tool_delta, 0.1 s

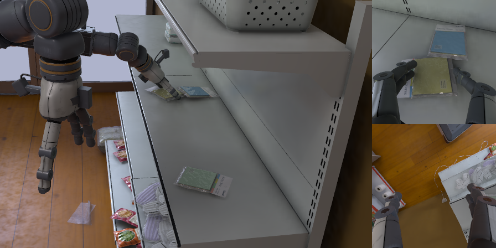R -171 408 651, 0 100 0, 22 0 98, 126, tips 0 -75 146, 12 74 147, -12 74 147. L -16 595 1419, 52 71 47, 55 13 -82, 75, tips 0 47 146, 12 -41 147, -12 -48 147. Camera 618, 3 45 89, 100 -7 0

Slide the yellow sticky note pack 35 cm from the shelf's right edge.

R500500500 L490533486498500502484t500498500i500502500m500505500
